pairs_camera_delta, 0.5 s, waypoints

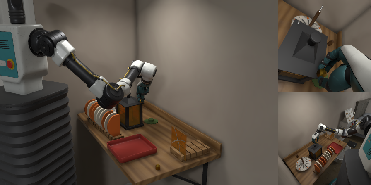R 13 44 1510, 1 96 29, -26 -28 92, 14, tips 14 32 124, 24 61 126, 6 62 125, -10 40 62, -21 39 56. Base. Camera 666, -1 -95 -30

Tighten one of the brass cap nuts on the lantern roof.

position x=-1 y=-2 z=+1 rotation rx=+1.1 ry=+53.8 rz=+16.6 grip=-14 thumb thumb_x=+3 thumb_y=+10 thumb_z=-3 index index_x=-1 index_y=-7 index_z=-2 middle middle_x=+0 middle_y=-4 middle_z=-1 ring ring_x=+0 ring_y=+1 ring_z=-4 little little_x=+0 little_y=+0 little_z=-3 | base forward=+0 left=+0 turn_left=+0.0
